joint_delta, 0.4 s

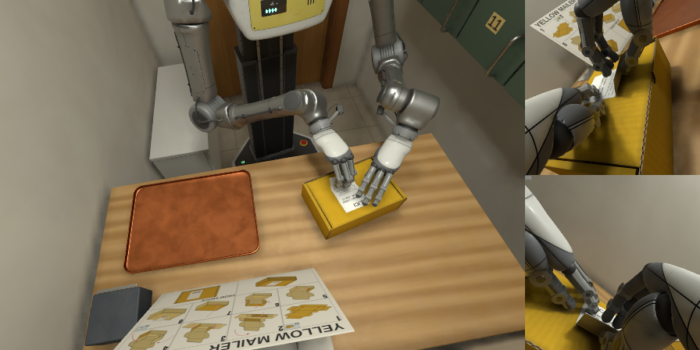R joints 7 11 -43 122 148 70 -134, 510 16 104, 48 4 -88, 88 2 48, 11, tips 17 40 132, 25 67 135, 7 69 135, -11 64 131. L joints 6 23 -26 117 36 -68 -16, 514 127 49, 8 -9 -99, -60 79 -12, 38, tips 31 -108 97, 29 -154 105, 4 -168 106, -20 -157 105. Torso joints 789. Base. Camera 807 -281 751, -52 11 -85, 32 94 -7

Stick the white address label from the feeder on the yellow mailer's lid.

R522420620466656610343519t498487502i500503501m500503501r500507501 L515498486482485466516505t496514515i501503504m500513514r501505504 T499 B500500500
